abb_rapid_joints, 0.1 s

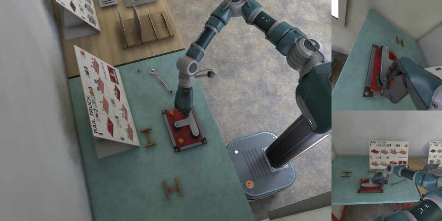R joints 95 69 -116 104 115 -40 -50, 480 -220 52, 1 -1 -100, 37 93 -1, 8, tips 17 31 107, 18 63 108, 7 43 74, -10 40 66, -21 39 59. Torso joints 724. Base. Camera 730 291 1245, -12 -40 -91, -96 29 0
MoveAbsJ [94.9,68.7,-116.3,104.5,115.0,-40.0,-50.3], vmax, fine, tool0;
g_MoveTo 7.8;
Set_thumb [17.2,30.6,106.6];
Set_index [17.6,63.2,108.1];
Set_middle [6.6,43.5,74.3];
Set_ring [-9.8,40.3,66.0];
Set_little [-21.3,39.3,59.1];
Set_torso [724.0];
Set_base [0.0,0.0,0.0];

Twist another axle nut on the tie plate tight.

MoveAbsJ [89.6,62.9,-109.2,94.6,126.3,-57.1,-79.0], vmax, fine, tool0;
g_MoveTo 8.1;
Set_thumb [17.1,30.3,106.6];
Set_index [17.8,62.3,108.2];
Set_middle [6.5,43.6,74.5];
Set_ring [-9.9,40.3,65.6];
Set_little [-20.8,38.6,58.5];
